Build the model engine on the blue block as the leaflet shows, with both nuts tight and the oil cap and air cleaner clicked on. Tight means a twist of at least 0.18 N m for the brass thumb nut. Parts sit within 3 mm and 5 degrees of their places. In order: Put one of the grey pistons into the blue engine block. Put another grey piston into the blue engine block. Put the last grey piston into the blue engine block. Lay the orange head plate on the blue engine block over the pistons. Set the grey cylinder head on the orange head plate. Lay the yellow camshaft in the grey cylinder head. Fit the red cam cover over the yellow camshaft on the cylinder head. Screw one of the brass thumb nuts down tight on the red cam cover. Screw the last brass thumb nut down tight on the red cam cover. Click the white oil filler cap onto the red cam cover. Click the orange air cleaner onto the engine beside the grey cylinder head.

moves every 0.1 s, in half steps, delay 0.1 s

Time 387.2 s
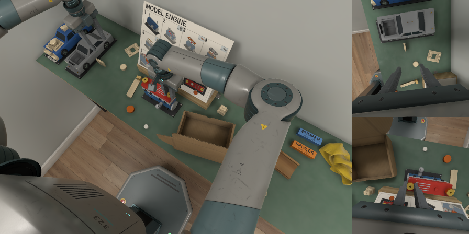C569 R480678342500600500424500565023e545595289 L396665408500600500557500582064e333594350

R502498498500640500500
R502498496500640500500
R502498496502640500500
R502498496502640500500
R502498496500640500500
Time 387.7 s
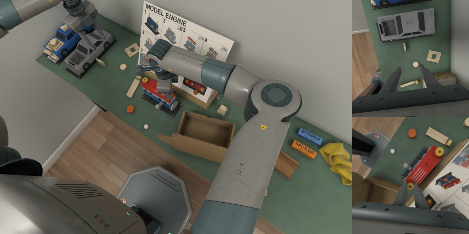C569 R480678342500600500520500598023e545596289 L396665408500600500557500582064e333595350

R502498496500640498500
R502498496500640498500
R502498496500642498500e496502502
R502498496500642498500
R503498494500640498500
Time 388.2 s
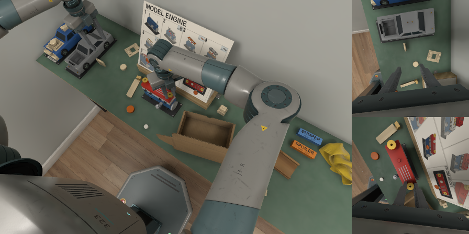C569 R480678343500600500596500530023e545597289 L396665408500600500557500582064e333595350

R503498494500640498500
R501498494500640498500
R501498494500640498500
R500498496500640498500e494506503
R500498496500640500500
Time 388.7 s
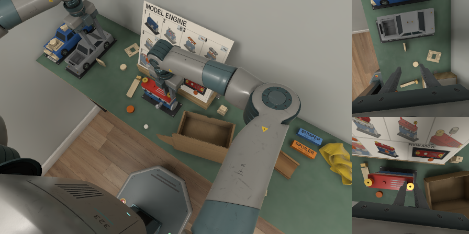C569 R480678342500600500572500431023e546598288 L396665408500600500557500582064e333594350

R500498496500640500500
R500498496500640500500
R500498496500618500500e496502504
R500498496500574500500
hold
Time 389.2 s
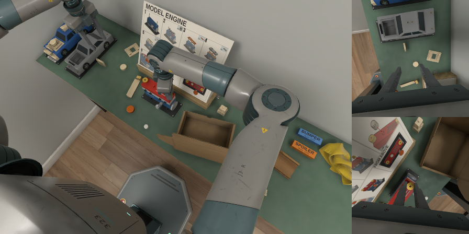C569 R480678342500600500481500402023e546600288 L396665408500600500557500582064e333595350

R500498498500500500500
L500498496
hold
hold
hold
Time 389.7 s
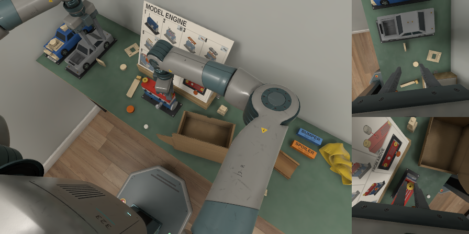C569 R480678342500600500477500403023e546599288 L396665408500600500557500582064e333596350

hold
R500498496500506500500
R500498496500512500500
R500498496500514500500
hold
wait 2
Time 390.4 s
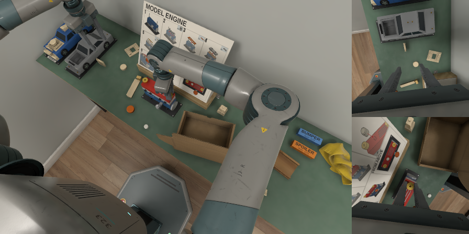C569 R480678342500600500472500404023e546599288 L396666408500600500557500582064e333596350

R500498498500502500515
hold
hold
hold
hold
hold
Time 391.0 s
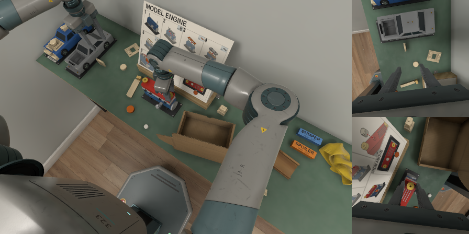C569 R480678342500600500471500404038e545599288 L396665408500600500557500582064e333596350

R511480493 L508488483
R524464486502498500500 L518480464
R555452471502480500500 L535486429
R585454456500458500500 L552500401500498500476
R609456441500432500500 L565518378500496500500
R616456431500414500500 L572532369500492500500
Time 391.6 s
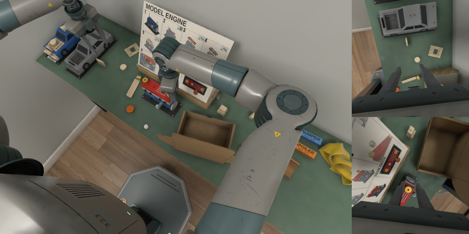C569 R488671339500600501482501402038e553595283 L401664399500600500557499582059e331595349

R616456429500406500500 L574544367498490500500
R609458433498410500500 L574550367498488500500e529522515
R597472440498424500500 L574554369498486500500e544522523
R580486450498444498500 L576554369498484500500
R554508463498464498500 L578554369498484500500
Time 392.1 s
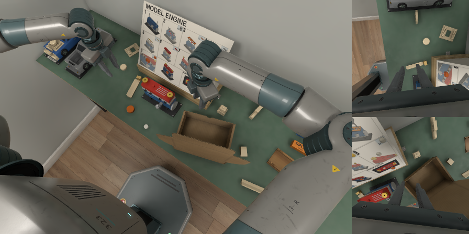C569 R513663325500600501544501410038e573589264 L417673371500600501550499586040e334599351

R532518479500480500500 L578550369498486498500
R515518489500492500500 L576546367498486498500
L576540367498488498500
L574538367500488500500
L572538371500490500500e618554522
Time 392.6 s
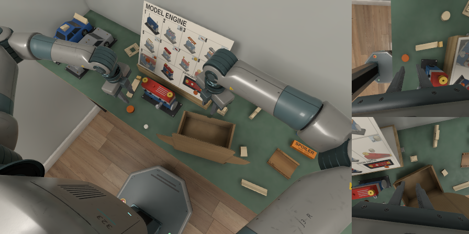C569 R520665320500600501559501419038e578591258 L434685342500600500541500591040e351609357

L562540386
L550542407
L533542437
L518536462
L508524483
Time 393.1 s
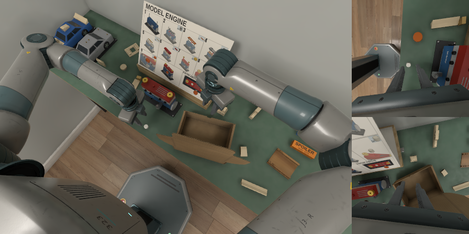C569 R521665320500600501559500419038e578591258 L447694319500600501537500593040e373621360

hold
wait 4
R498500498
hold
hold
R498498500
